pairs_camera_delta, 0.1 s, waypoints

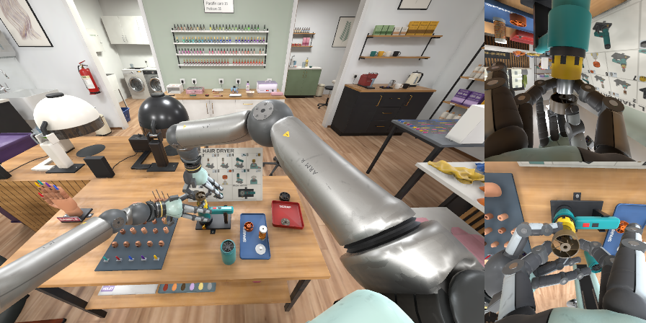R -181 144 694, 1 80 59, 99 -8 9, 35, tips 0 -27 144, 23 91 139, 0 26 146, -23 90 139. L -187 176 714, 78 -3 63, -55 -50 66, 20, tips 0 20 143, 23 -89 140, 0 -18 145, -23 -89 140. Base. Head -24 36. Camera 729, 0 -80 -59

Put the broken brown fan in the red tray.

R: position x=+0 y=-13 z=-9 rotation rx=+0.0 ry=+0.1 rz=+0.5 grip=-14 thumb thumb_x=+0 thumb_y=+43 thumb_z=-24 index index_x=+0 index_y=-1 index_z=+1 middle middle_x=+0 middle_y=-59 middle_z=-47 ring ring_x=+0 ring_y=-6 ring_z=+3 | L: position x=+0 y=+7 z=+2 rotation rx=+0.2 ry=+0.4 rz=-0.1 grip=-14 thumb thumb_x=+0 thumb_y=-40 thumb_z=-26 index index_x=+0 index_y=+4 index_z=+2 middle middle_x=+0 middle_y=+56 middle_z=-49 ring ring_x=+0 ring_y=+4 ring_z=+2 | base forward=+0 left=+0 turn_left=+0.0 | head pan=+0.2 tilt=+0.0
